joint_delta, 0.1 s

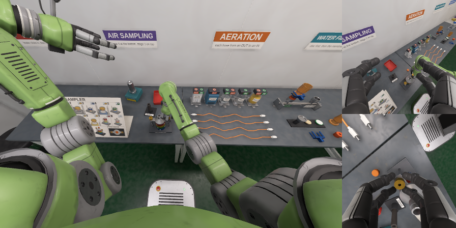R joints -27 9 59 38 50 -135 -69, 527 30 138, 0 0 -100, -83 56 0, 13, tips 19 -15 146, 18 15 147, -18 14 146, -18 -14 146. L joints 34 16 95 47 133 -160 137, 517 250 595, 62 -54 -57, -66 -75 0, 85, tips 18 50 147, 18 -50 147, -18 -50 147, -18 50 147. Torso joints 749. Base. Camera 106 4 785, 57 2 -82, 3 -100 0

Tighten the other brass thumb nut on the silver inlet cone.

R500511460544520471230501t500500500i500500500m500500500r500500500 L500500500500500500500501t500500500i500500500m500500500r500501500 B500500500
